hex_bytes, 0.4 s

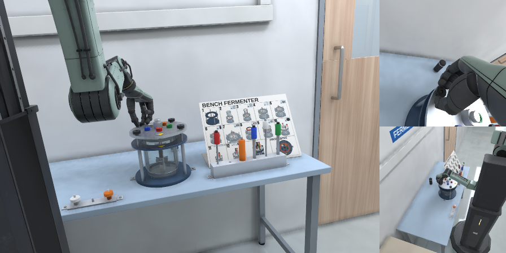R -228 221 1020, -1 100 0, 48 0 88, 29, tips 20 35 147, 30 83 149, 8 84 148, -13 49 77. Base. Camera 439, -2 24 97, 100 8 0

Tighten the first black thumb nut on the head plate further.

6DA7F46198067FB77299A7D868A85881087681A80485582A80080182F800800800
